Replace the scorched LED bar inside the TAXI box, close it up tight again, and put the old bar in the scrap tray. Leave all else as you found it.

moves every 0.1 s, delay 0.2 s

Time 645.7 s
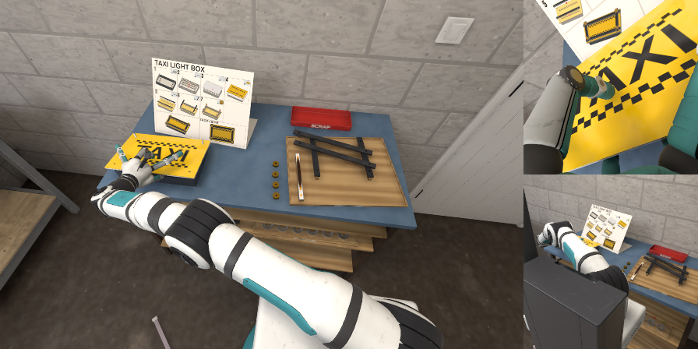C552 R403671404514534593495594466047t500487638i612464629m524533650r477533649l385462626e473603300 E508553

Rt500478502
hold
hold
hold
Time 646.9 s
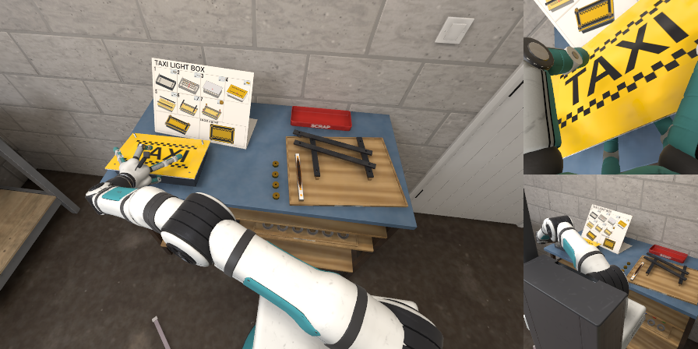C552 R402672399513545589494589456071t500451644i612464629m523533649r477533649l385462626e474596299 E508553

R500499487
R499499488499500500500
R500501491
R501504493
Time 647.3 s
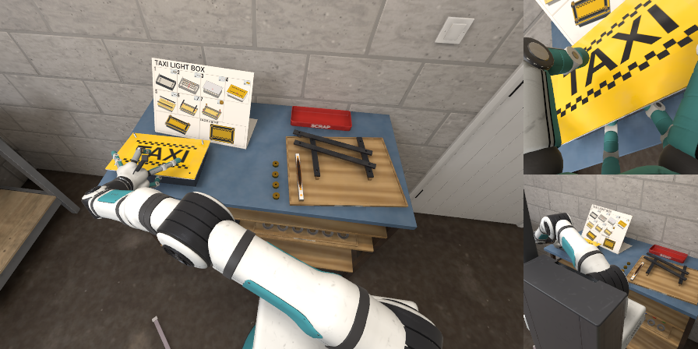C552 R402672394512547587493588454071t500451644i612464629m523533649r477533649l385462626e474593297 E508553

R501506496
R501507497
R501507498
R501507496
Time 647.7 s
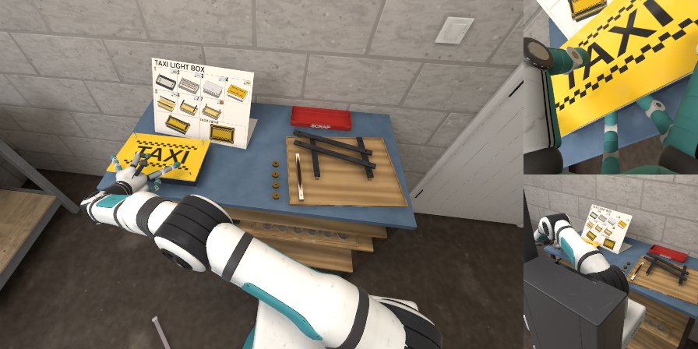C552 R401674392513547587493588453070t500451644i612464629m523533649r477533649l385462626e473595296 E508553

R500503489499500501500
R499499482498500501500
R498498481497500500500t500500501
R499499484
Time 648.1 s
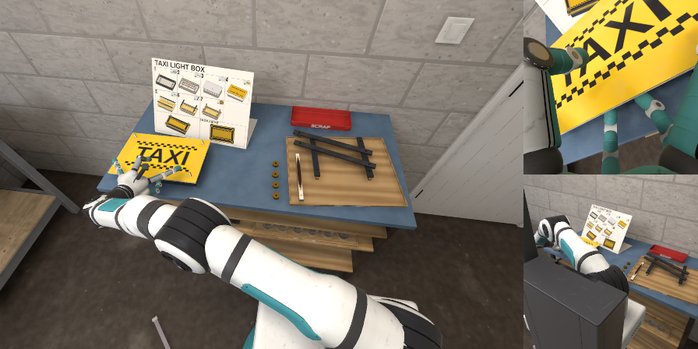C552 R401677389512548587493588453068t500451644i612464629m522531649r477531648l385462626e472594295 E508553

Rt500500502
R501498497
hold
R501497499t500502500i501500500m496493498r505494498l503501503
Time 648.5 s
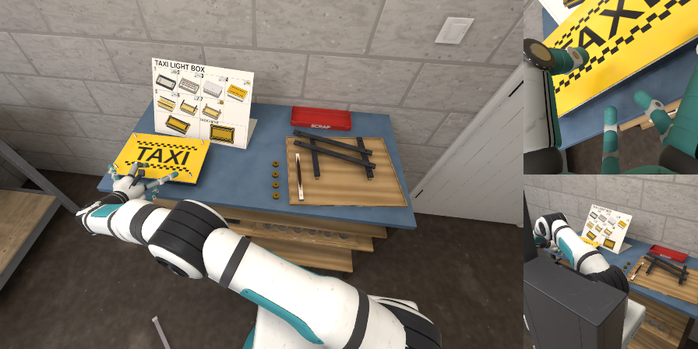C552 R400677384512550586493587451068t500451646i612464629m522531649r477531648l385462626e472593293 E508553

R501490497498500500500t500505500m494491498r506492498
R504480495494500502500t500508500l502501502
R514470496491502507500t500510500m496495499r504495499
R529468501489506512500t500511500
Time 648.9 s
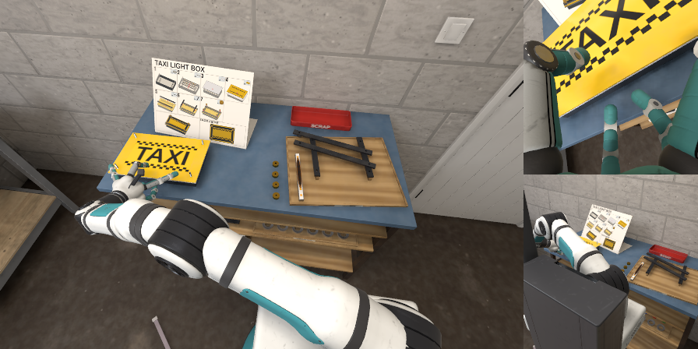C552 R400675383512552585493586449056t500454646i613463629m518525647r482525647l387463629e473588293 E508553

R545476509488509517500t500511500
R557485514489512520500t500511500
R562489517489514521500t500506498i499500501m496495498r504495498l501500501
R561490517489515520500t500499500i501500500m500500501r500501500l499500500
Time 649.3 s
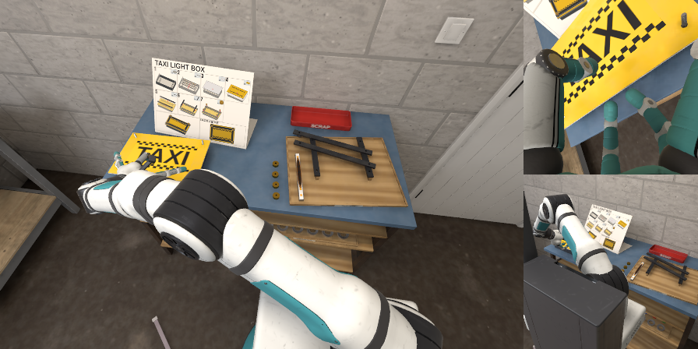C552 R414664385507566575471573438041t500468647i613463629m515521646r484522646l387463629e487565295 E508553

R561490517488516519500t500501501m501501501r500500501
R561490516488517518500t500511496i498501502m495493496r504494497l501501501
R561489516488518516500t500500501i499500501m501501500r499501501
R561490516488519515500t500499501i501499499r498502501l499500499
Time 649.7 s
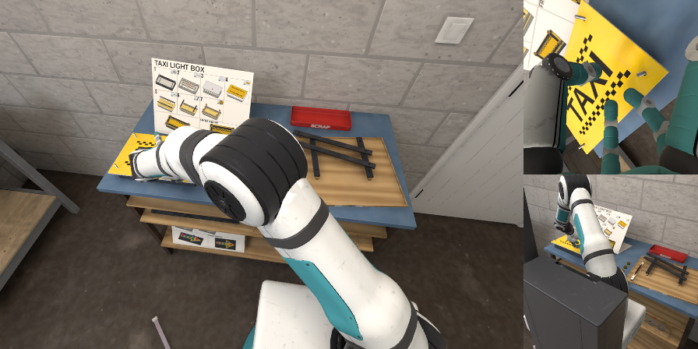C552 R439661392501578562438549439037t500472647i613464629m515520647r485521646l387463630e504551299 E508553

R559491516488521515500t500497502l497499497
R557493516488524514500
R554496514489528514500
R551498514490531514500
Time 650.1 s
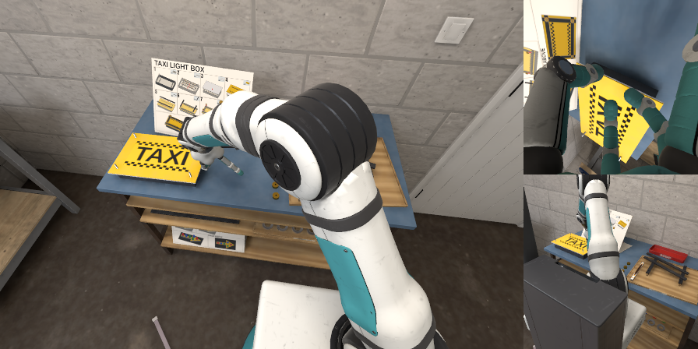C552 R465658398498588548414522455036t500474647i612463630m515521646r485521646l389464631e518544301 E508553

R549500513490534513500
R547501513491536512500
R545503511492537511500
R544503511492538511500
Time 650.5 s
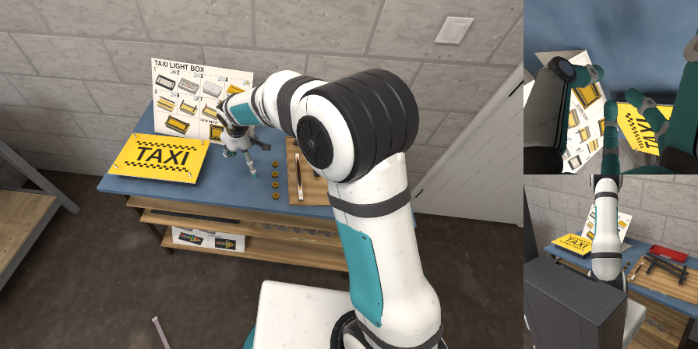C552 R486658404498594535400499499036t500474647i613463629m515521647r484521647l389464631e526544306 E508553

R544503511493539510500
R544503512493540509500
R543503512493540508500
R544504511493540507500
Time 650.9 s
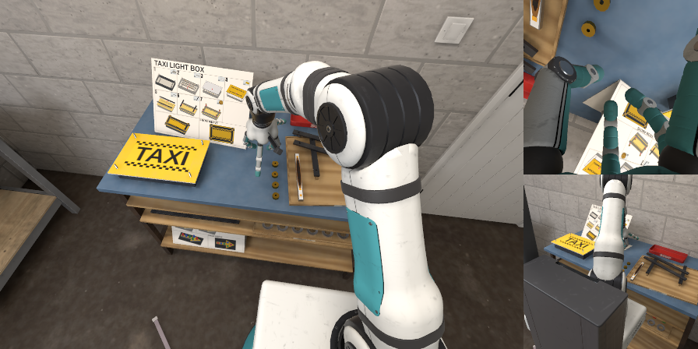C552 R505660409500597525417486554036t500474647i613463629m515521647r484521647l389464631e533546311 E508553

R544504511493540507500
R544504511493540506500
R544503511493540505500
R543503511494540504500
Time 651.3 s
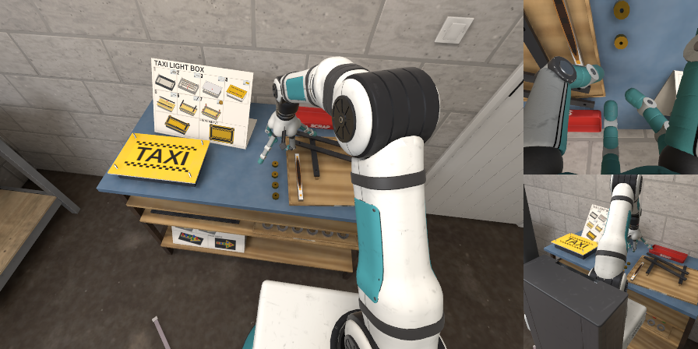C552 R523662414501599514464488592036t500474647i613463629m515521647r484521647l389464631e539551318 E508553

R541504511494538502500
R536503509494534501500
R527502507496525501500
R517501504498516501500
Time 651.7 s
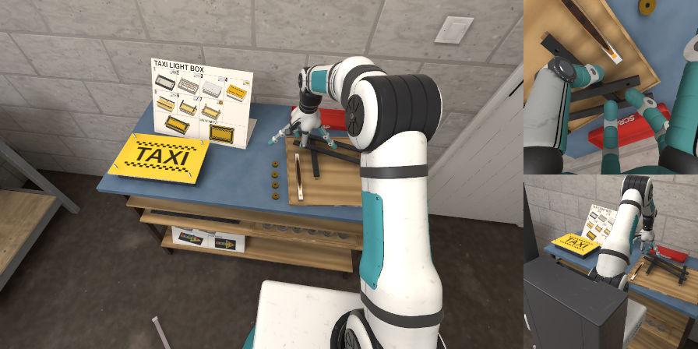C552 R541664418500600503521497598036t500474647i613463629m515521647r484521647l389464631e546558325 E508553

R508500501499507500500
R503499499
hold
hold
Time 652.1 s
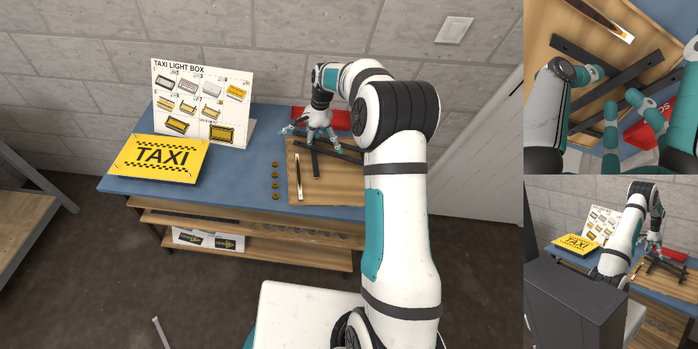C552 R547664420500600500541500591036t500474647i613463629m515521647r484521647l389464631e548560327 E508553

hold
hold
R500499499
hold
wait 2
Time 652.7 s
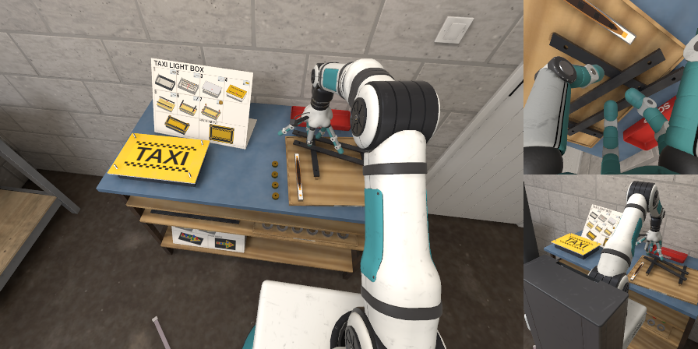C552 R547664420500600500540500592036t500474647i613463629m515521647r484521647l389464631e548560327 E508553

R508504499
R517509500
R530516501
R539521502
R544525501500501500500
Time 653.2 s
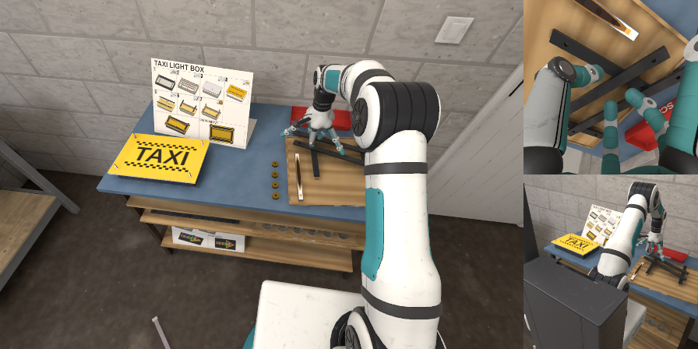C552 R551667420500600500540500592036t500474647i613463629m515521647r484521647l389464631e551562328 E508553

R543526501
R531525501
R517523500501500500500
R506519499
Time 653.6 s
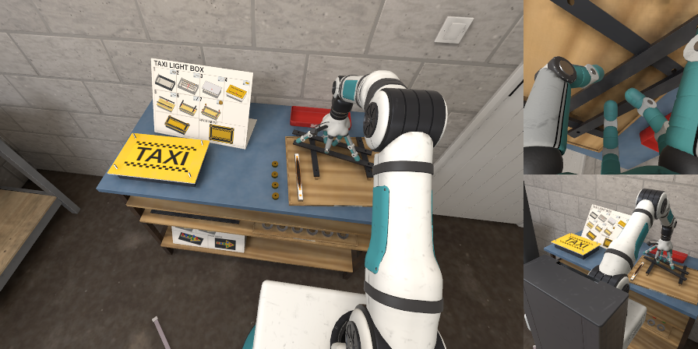C552 R569679421500600499541501591036t500474647i613463629m515521647r484521647l389464631e558569332 E508553

R502515498
R501507499
R501502499
hold
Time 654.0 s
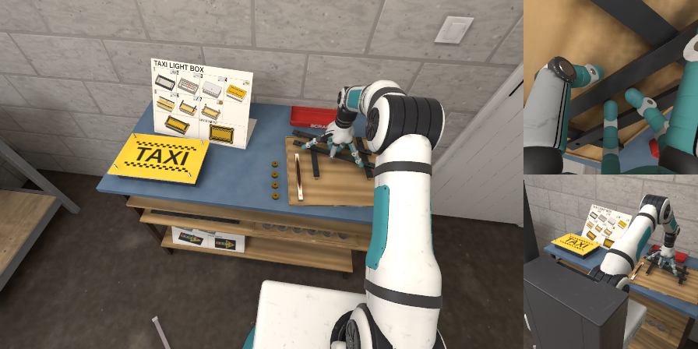C552 R571686421500600500541500591036t500474647i613463629m515521647r484521647l389464631e559572334 E508553

hold
Rt500503500m498497500r502497500l499499498
Rt500505500m497496500r503496500
Rt500505500m497496500r503496500
Rt500505500m497496500r503496500
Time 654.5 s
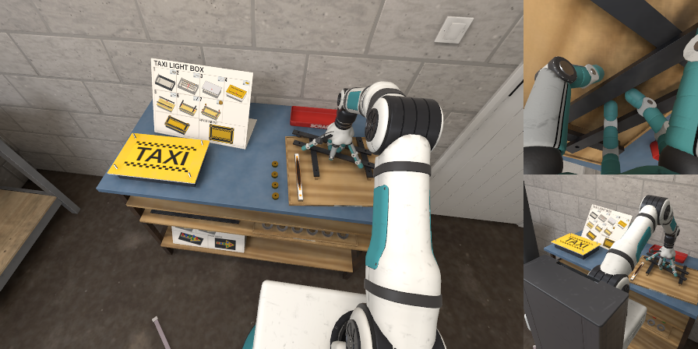C552 R571687421500600500541500591033t500476647i613463629m515520647r485520647l390464631e559572334 E508553

Rt500505500m497496500r503496500
Rt500505500m497495500r503496500
Rt500503498m498497498r502497498
Rt500509494i498501502m495493495r505493495l498500498
